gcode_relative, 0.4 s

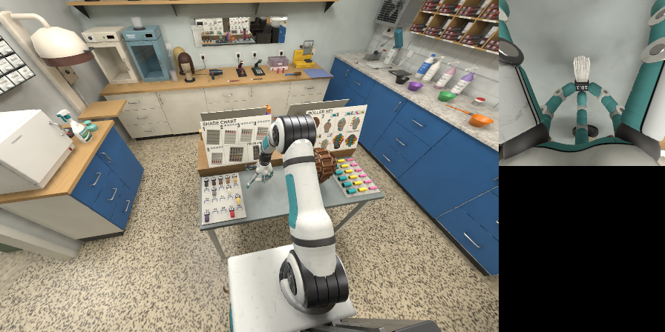R 629 -30 75, 0 0 -100, 46 -89 0, 91, tips 0 -119 127, 111 -36 129, 12 13 144, -14 20 147, -16 -7 143. Base. Head -11 48. Camera 21 172 906, 65 -13 -75, -19 -98 0

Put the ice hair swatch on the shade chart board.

G91 G1 X2.1 Y36.4 Z-1.1 A-0.1 B0.0 C25.9 S76.6
